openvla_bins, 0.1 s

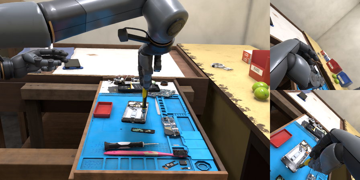R 29 -22 688, -3 90 43, -10 -43 90, 4, tips 17 35 124, 24 56 125, 6 53 125, -14 43 56. L -227 -91 760, 100 7 -3, -6 40 -92, 43, tips 17 -17 124, 26 -76 125, 6 -76 125, -13 -40 67. Camera 353, 3 -93 -36

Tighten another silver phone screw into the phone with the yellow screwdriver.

128 128 128 128 128 128 0 128 128 128 128 128 128 128 128 128 128 128 128 128 128 128 128 128 128 114 128 128 128 128 128 128 128 128 128 128 128 128
